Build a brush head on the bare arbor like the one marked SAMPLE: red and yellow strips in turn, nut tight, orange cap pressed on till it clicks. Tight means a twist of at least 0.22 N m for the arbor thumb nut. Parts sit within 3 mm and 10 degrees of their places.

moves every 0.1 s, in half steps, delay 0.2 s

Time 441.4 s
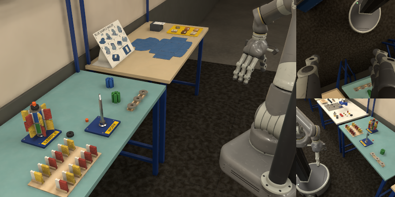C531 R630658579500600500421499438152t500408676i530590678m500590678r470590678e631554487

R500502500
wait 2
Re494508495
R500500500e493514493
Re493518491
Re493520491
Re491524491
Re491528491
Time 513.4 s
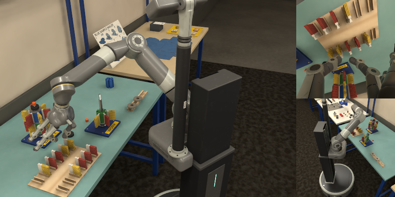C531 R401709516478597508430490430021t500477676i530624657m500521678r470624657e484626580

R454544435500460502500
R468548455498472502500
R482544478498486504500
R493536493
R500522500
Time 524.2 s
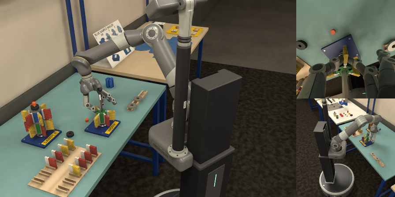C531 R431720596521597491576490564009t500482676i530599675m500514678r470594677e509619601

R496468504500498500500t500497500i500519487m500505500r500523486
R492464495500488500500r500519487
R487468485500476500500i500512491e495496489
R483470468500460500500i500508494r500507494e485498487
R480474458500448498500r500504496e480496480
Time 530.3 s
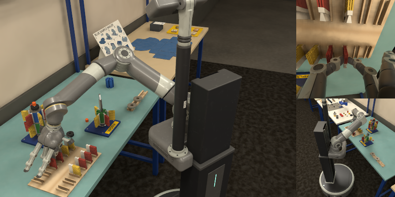C531 R391730505477597497466489407003t500486675i530611668m500512677r470618663e472640579

R499458506500512500500r500492505
R499452512500528500500i500502498r500492505
R498446518500546500500r500492505e516470481
R500442524500558500500r500492504e516470477
R501444528500562500500e519468474
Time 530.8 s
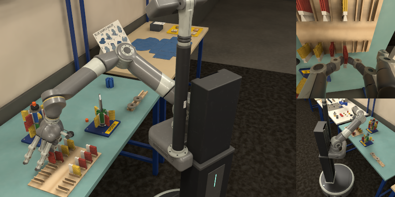C531 R391720507477597500455489411003t500486675i530603673m500512677r470607670e475635577

R503450532502564500500e517470473
R505454533502564500500r500495502
R507460537500564500500
R510466539500564498500
R514470542500564498500
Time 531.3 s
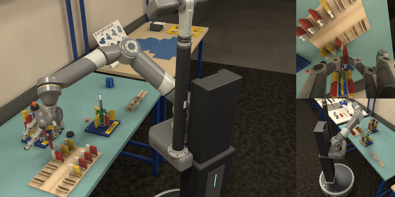C531 R392704515480597513413489452003t500486675i530602674m500512677r470598675e479627571

R516476544502564500500e511488493
R519480550502564500500e510490501
R521482554500562500500e512488503
R525486557500562498500e515488507
R527490559500564498500e515490509
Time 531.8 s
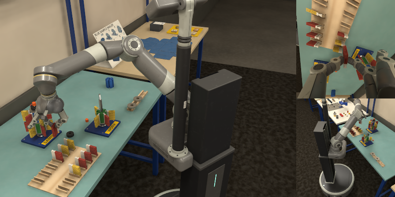C531 R396696527492597522401489513003t500486675i530602674m500512677r470595676e483622568

R526490565500564500500e517490516
R530492569500564500500e520488520
R531494573500564498500e522490524
R531496577500562498500e522490526
R532498581502562498500e527490529
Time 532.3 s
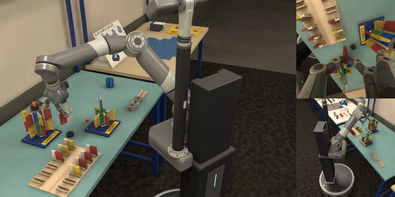C531 R403692545506597522428489568003t500486675i530602674m500512677r470595676e488619573

R534498584500564500500e529490531
R534498586500564500500e531490533
R536498588500564498500e531492531
R536500584500564498500e531492529
R535500580500562500500e531492529
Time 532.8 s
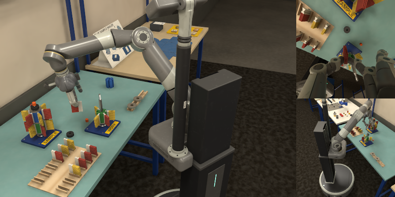C531 R413691567518597515481489598003t500486675i530602674m500512677r470595676e496616582

R535502576500562500500e532494527
R535504572500564500500e532494523
R534506564500564500500e532492521
R535506556500562498500e532492519
R534508545502562498500e533490515
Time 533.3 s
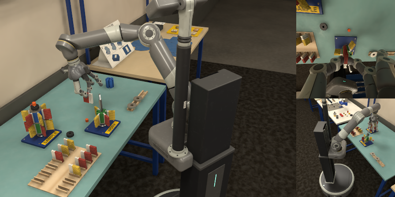C531 R424691591523597499548489587003t500486675i530602674m500512677r470595676e507614591

R533510535502564500500e535488509
R532510525500562500500
R532512519500562500500
R531514511500564500500
R530516503500564500500
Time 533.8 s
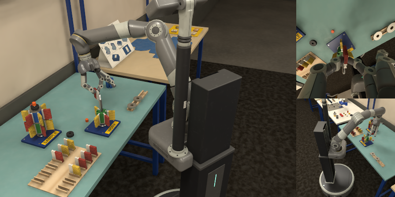C531 R433693601519597486589488544003t500486675i530602674m500512677r470595676e517610593

R530516497500562500500
R529518491500562502500e543474474
R525522488502556502500
R521524488500546500500
R511524489500530500500
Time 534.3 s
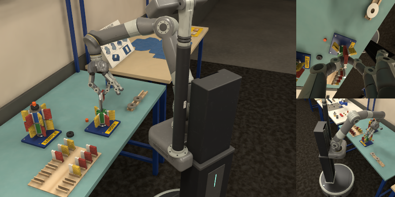C531 R440697600509597478599489489003t500486675i530602674m500512677r470594676e525605588

R504528496500512500500
R502524500
hold
hold
hold
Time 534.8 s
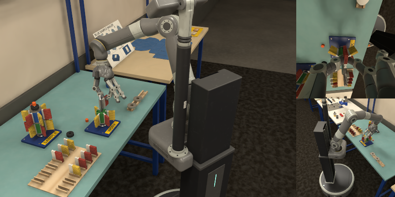C531 R443703598504597477593488466003t500486675i530602674m500512677r470594676e528602585

hold
hold
R498504500
R498506500
R500508500
R500510500
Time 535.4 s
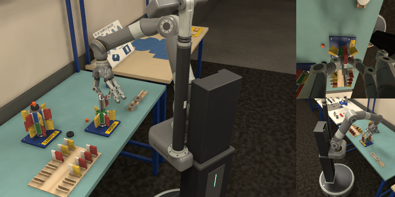C531 R442704598504597477593489466003t500486675i530602674m500512677r470594676e528603585

R500512500
R500512500
R500512500500502500500
R500512500
R500512500
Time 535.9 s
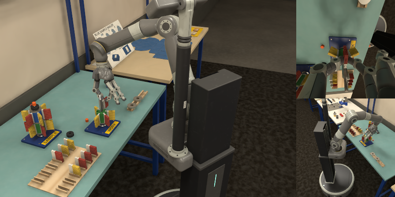C531 R442706598504597477593489466003t500486675i530602674m500512677r470594676e528603586

R500512500
R502512500
R502512500
R500512500
R500512500
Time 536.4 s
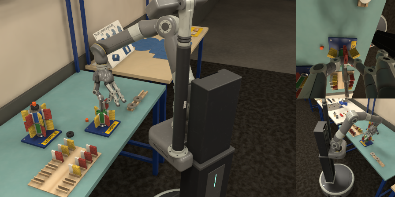C531 R442709598504597477593488466003t500486675i530602674m500512677r470594676e527604587

R500512500
R500512500
R500512500
R500512500
R502512500
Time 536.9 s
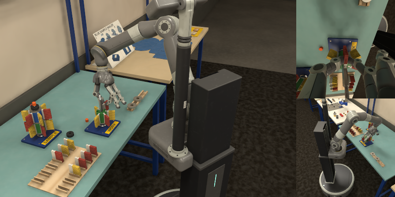C531 R442712598503597477593489466003t500486675i530602674m500512677r470594676e526604588

R502512500
R500512500e501504510
R500512500
R500512502
R500512500
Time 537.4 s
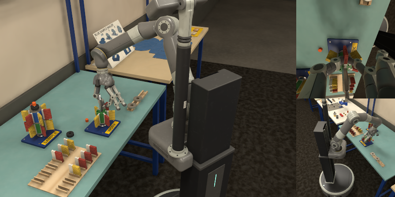C531 R442715598504597477593488466003t500486675i530602674m500512677r470594676e526605590

R500512500
R500512500
R500512500
R500512500
R500512500
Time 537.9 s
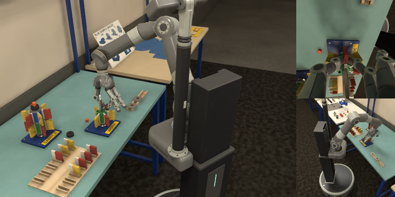C531 R442718598504597477593488466003t500486675i530602674m500512677r470594676e525606591

R500510500
hold
hold
hold
Rt500509496i500503498m500484493
R502504500t500501500i500501500m500499500
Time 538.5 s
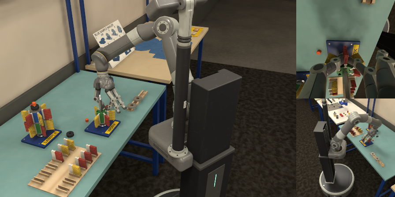C531 R442719598504597477593489466003t500486675i530602674m500512677r470594676e524607592

Rt500498500m500501500
Rt500497500i500501499m500502500
Rt500496500m500503500
R500498500t500494500i500507496m500506500r500509496
R500482502i500515490r500517491
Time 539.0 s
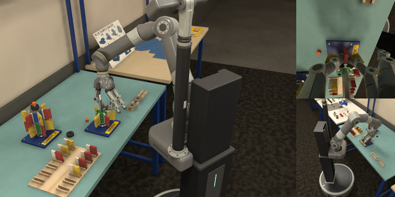C531 R443720598503597477593489466009t500483675i530602674m500515678r470594676e525607592

R501466506500498500500r500517490
R497466506500488500500i500510493r500516489
R490472503500474500500i500509493m500501500r500514489
R482476500498458498500i500507494r500511492
R476478498498446498500r500507495e474520524
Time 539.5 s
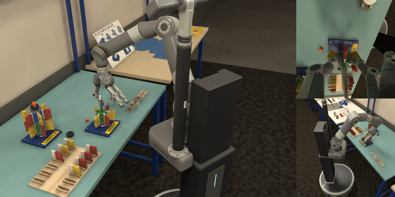C531 R442713599505597477595489472019t500477675i530617663m500520678r470615664e526605590

R474482496500440500500i500505496e472522521
R475484492500438500500i500505496r500501499e468520515
R475486488500436500500e467518509
R475490488500438498500e468516503
R475492484500438498500e468514499
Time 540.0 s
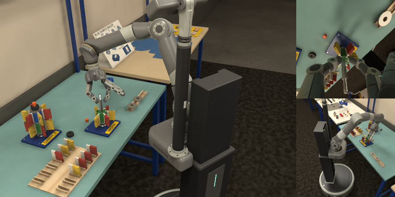C531 R436706598516597483596489526020t500477675i530624658m500521678r470624658e519610595

R476492480500438500500r500502498e472510495
R478496476500438500500e475508492
R479498472502438500500e477506490
R479500466502438500500r500503497
R482504462500438500500
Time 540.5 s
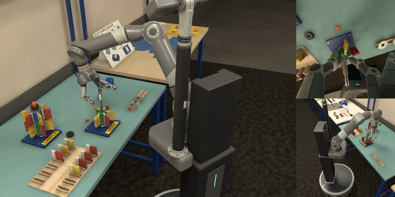C531 R429704592524597497559488580020t500477675i530623658m500521678r470623659e509614594

R484508456500438500500
R485508450500438500500
R487510443500440500500e485500485
R488512441500440500500e487500487
R490512439500438500500e490498483
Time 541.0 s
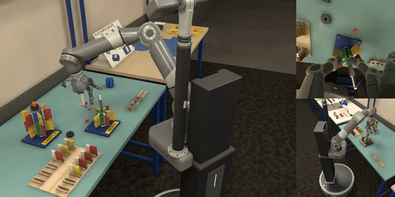C531 R424705581522597510508488599020t500477675i530623658m500521678r470623659e505614590

R492510433500438500500e492496481
R497510431500438500500e496494482
R498508434500438500500e498492482
R500504434498440500500e502492484
R500500434498440500500e503492486
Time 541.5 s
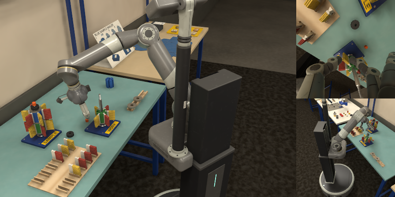C531 R422708564513597521450489586020t500477675i530623658m500521678r470623659e501614585

R502496436500438500500e505490486
R504494438500438500500e507490489
R506494440500438500500e511490493
R506494442498440500500
R507494444498440500500
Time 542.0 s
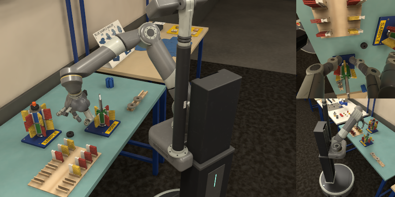C531 R422707546499597524410489541020t500477675i530623658m500521678r470623659e502612581

R507496444498438500500
R507500444500438500500e504500504
R505502446500440500500e499506510
R505506448498440500500e497508512
R505512448498438500500e493510513
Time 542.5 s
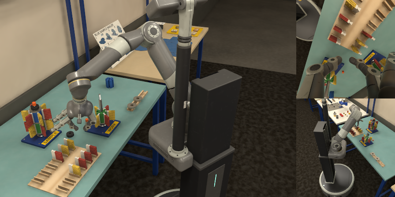C531 R424705530486597520402489482020t500477675i530623658m500521678r470622659e503611580

R505520448500438500500e485514515
R505526448500438500500
R505532450498440500500
R503538452498440500500
R500544454498444500500e464534515
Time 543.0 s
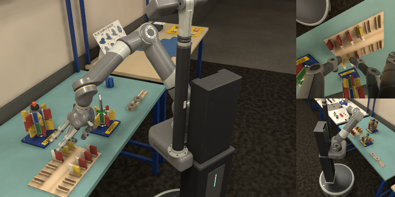C531 R425711513478597506434490426020t500477675i530623659m500521678r470622659e498616584

R502548460498452500500e465536513
R502546476500468500500e473526507
R501538490500486500500
R500522498
hold
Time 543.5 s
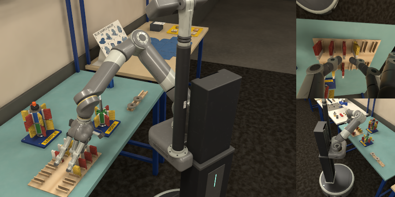C531 R425722505477597498465490407020t500477675i530623659m500521678r470622659e490623586

R502502500498500502500
hold
R500502500500500500500
R500504500
R502516500
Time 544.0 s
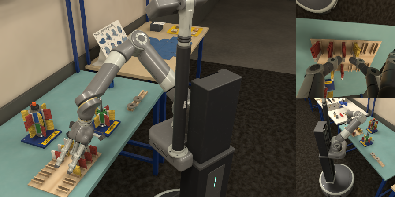C531 R425723505477597497466489407020t500477675i530623659m500521678r470622659e490624586

R504528500
R502532500
R500530500
R500518500
hold
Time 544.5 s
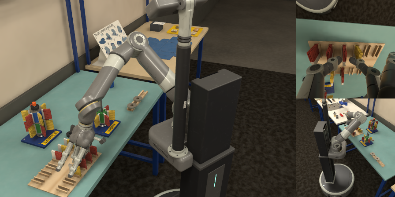C531 R426730504477597497466489407020t500477675i530623659m500521678r470622659e487625586

hold
Rt500503500m500496500r500502498
Rt500504500m500495500
Rm500495500
Rt500504501m500495500
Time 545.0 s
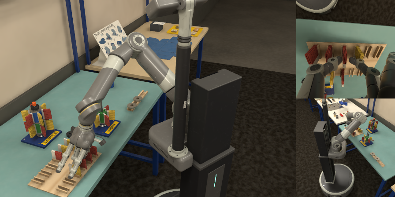C531 R426730504477597497466489407016t500479675i530623659m500518678r470622660e487626586

Rt500504501m500495500
Rt500504500m500495500
Rt500501500m500498500
Rt500507497i500500499m500489495r500502498
Rt500515494i500497503m500478489r500498501
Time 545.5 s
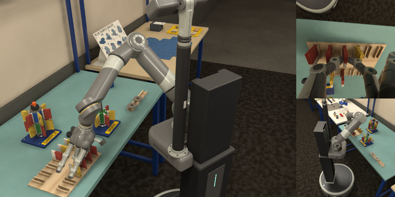C531 R426730504477597497466489407007t500483676i530623659m500514679r470621660e487626586

Rt500521490i500493506m500470483r500494505
R502500500i500492506m500471484r500493505
R502486500i500492506m500470484r500494504
R500472500500502500500i500493505r500496503
R498460504500508500500i500493505r500499500e516486502
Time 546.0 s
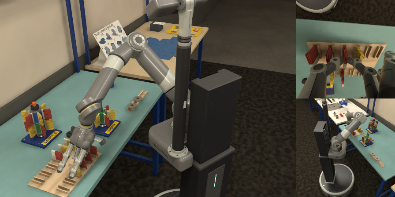C531 R426730505477597497466489407003t500485675i530614666m500512677r470612668e487626586

R495452508500518500500
R494444520500534500500
R493438527500550500500i500500499r500494503
R490440539500558500500i500501499r500492505
R491448547500562498500i500500499r500492505e532472485
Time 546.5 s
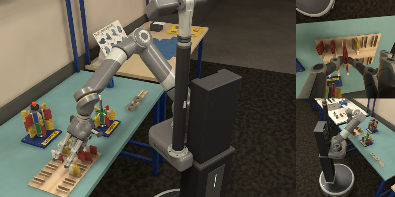C531 R424714509476597503443489418003t500485675i530606671m500512677r470607670e495618584

R495460556500562498500i500495503r500494503e527476489
R498470562502562500500i500494503r500498501e529476491
R501478568502562500500i500493504r500499500
R503486575500562500500r500499500
R502488581500562498500i500496502
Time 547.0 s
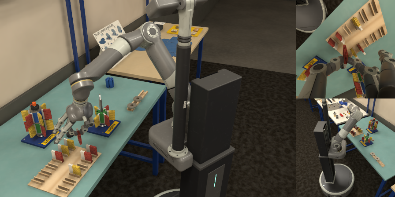C531 R423703525483597516407489465003t500485675i530601674m500512677r470598675e503611581

R500486580502562498500r500497501e520490500
R499480578502562500500e518492500
R498476580502562500500e516492498
R499472576500562500500i500498500e512492497
R497470574500562500500e506494497
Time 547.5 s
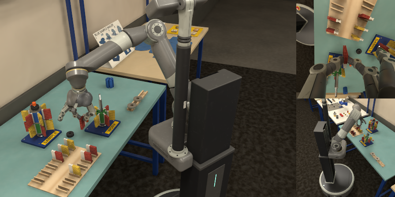C531 R424697547495597523404489525003t500485675i530597676m500512677r470595676e510608582

R497474574502562498500e502498498
R499482574502562498500e498502502
R503494573502562500500e497506508
R507508573500562500500
R509522573500562500500
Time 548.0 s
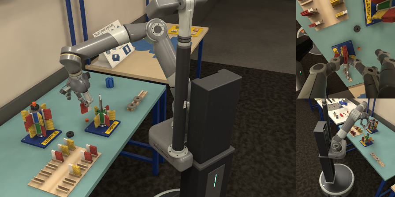C531 R424691566508597522431489572003t500485675i530595676m500512677r470595676e511608582

R511534571502558500500
R513542557502546500500
R510544541500534500500
R506538523500518500500
R501530506e497508514
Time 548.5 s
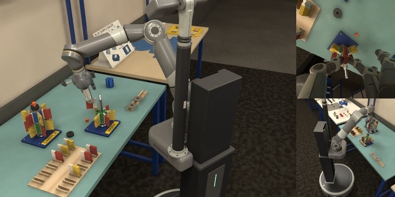C531 R427700585519597514480489597003t500485675i530595676m500512677r470595676e509611589

R500516498
R500506500
hold
hold
hold
R500502498
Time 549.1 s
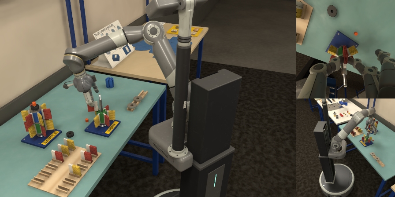C531 R427703586519597514482489598003t500485675i530595676m500512677r470595676e509613591

R500504496502500500500
R500506496
R500508498
R500512500
R500512500
R500512500
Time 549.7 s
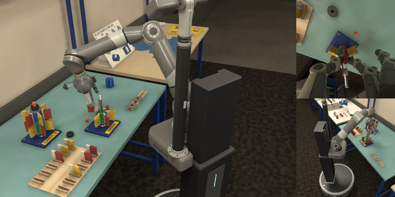C531 R427705585519597515482488598003t500485675i530595676m500512677r470595676e508613591

R502512500
R502512500
R500512500
R500512500
R500512500
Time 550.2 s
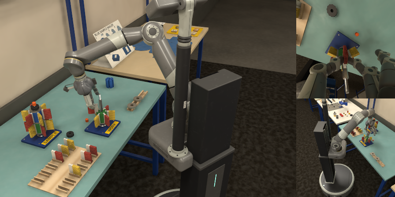C531 R427707585519597515482488598003t500485675i530595676m500512677r470595676e508613591

R500512500
R500512500
R502512500
R502512500
R500512500
